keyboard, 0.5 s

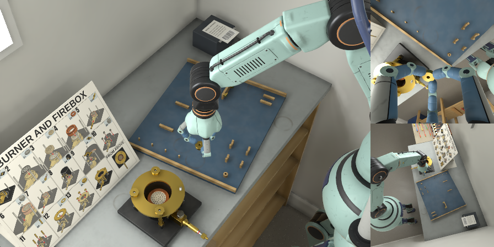R 44 1063 774, 0 100 0, 94 1 -35, 18, tips 0 -22 132, 9 5 131, -16 10 133. Base. Camera 1229, 0 78 62, 100 0 0

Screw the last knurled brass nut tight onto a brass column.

> a48 f18 s78 q13 x15 index 1 0 1 middle 0 -1 0
